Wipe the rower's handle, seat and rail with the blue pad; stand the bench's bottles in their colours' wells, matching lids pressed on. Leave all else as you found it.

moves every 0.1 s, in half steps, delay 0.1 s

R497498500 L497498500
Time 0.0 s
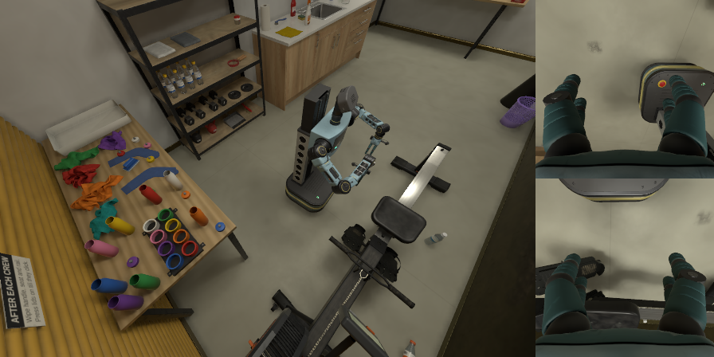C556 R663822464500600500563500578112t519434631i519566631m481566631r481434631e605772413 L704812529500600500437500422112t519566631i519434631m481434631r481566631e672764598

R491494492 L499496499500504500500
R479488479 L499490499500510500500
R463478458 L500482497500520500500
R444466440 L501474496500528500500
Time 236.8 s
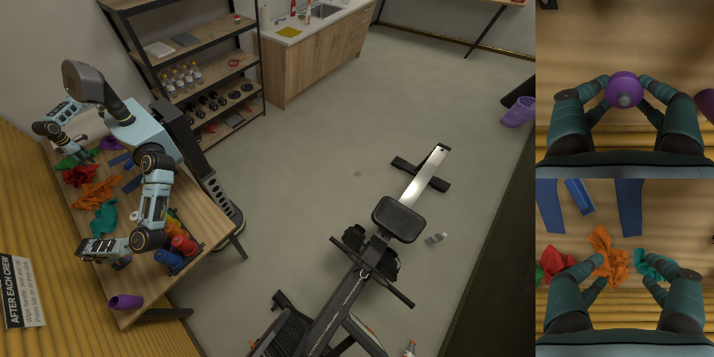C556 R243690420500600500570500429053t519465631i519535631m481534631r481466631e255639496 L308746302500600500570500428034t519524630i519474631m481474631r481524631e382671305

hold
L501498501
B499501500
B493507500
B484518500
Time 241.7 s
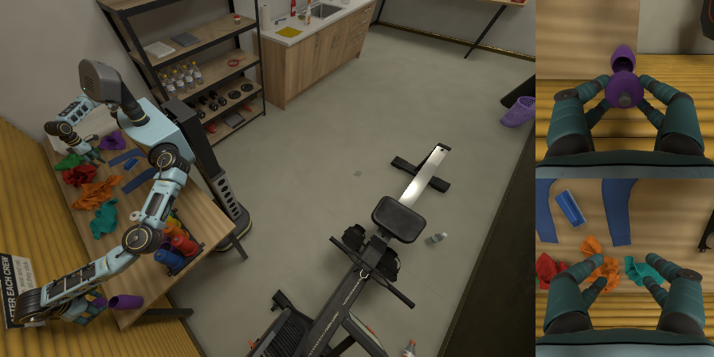C556 R258690419500600500570500429053t519465631i519535631m481534631r481466631e270638495 L329707253500600500570500429034t519525630i519474631m481474631r481524631e391653298

L513550518i502532486m502532486r502469486
L511550514i502532486m502532486r502469486e513514501
L509546511i502532486m502532486r502469486
L507540507i502532486m502532486r502469486
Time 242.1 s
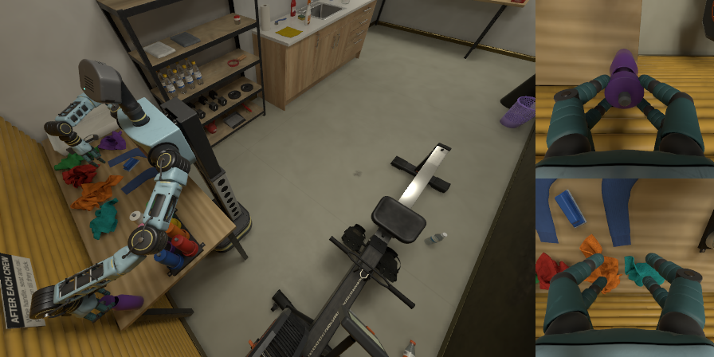C556 R258690419500600500570500429053t519465631i519535631m481534631r481466631e270638495 L331714255500600499570499429034t519525630i519474631m481474631r481524631e394656299

L504536504i502532486m502532486r502469486
L503534503i502532486m502532486r502469486
L503532503i502532486m502532486r502469486
L501530501i502532486m502532486r502469486
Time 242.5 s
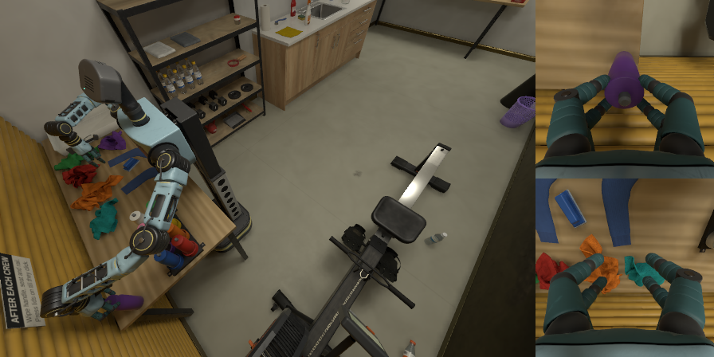C556 R258690419500600500570500429053t519465631i519535631m481534631r481466631e270638495 L331720256500600500570500429034t519525630i519474631m481474631r481524631e394657299

L503528503i502532486m502532486r502469486
L501528501i502532486m502532486r502469486
L503532503t499477492i502536483m502536483r502465483
L503532500t499474490i502539479m502539479r502461479
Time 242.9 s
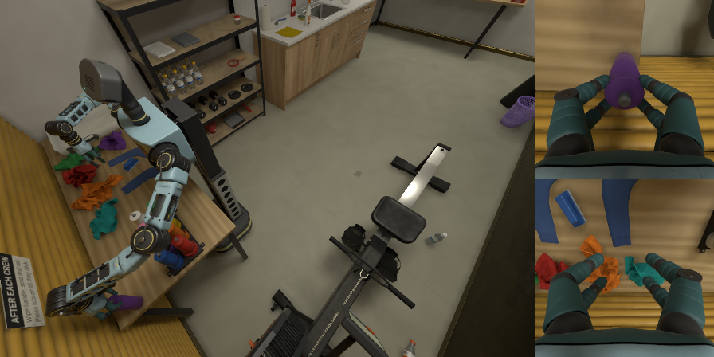C556 R259690420500600500570500429053t519465631i519535631m481534631r481466631e270638495 L331723256500600499570499429034t519525630i519474631m481475630r481525631e393659299

Lt499471487i500542476m500542477r500458476
hold
hold
L504508501
L506488508
